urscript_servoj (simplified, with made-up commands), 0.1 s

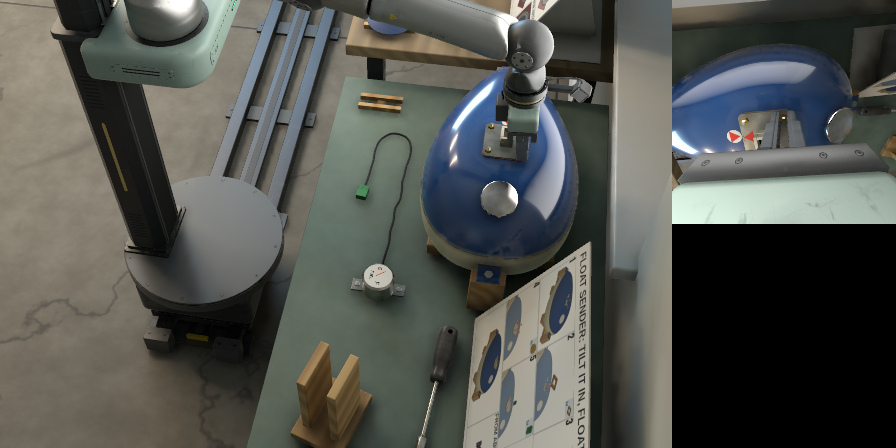R joints 28 71 35 33 -35 76 -10, 748 -244 224, 9 -3 -100, 1 -100 3, 10. Torso joints 583. Camera 680 -1315 1399, -14 59 -80, 98 19 -4
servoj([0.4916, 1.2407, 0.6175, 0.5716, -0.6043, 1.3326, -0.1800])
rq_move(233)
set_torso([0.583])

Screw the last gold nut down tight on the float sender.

servoj([0.4907, 1.2461, 0.6191, 0.5637, -0.6024, 1.3366, 0.2763])
rq_move(239)
set_torso([0.584])
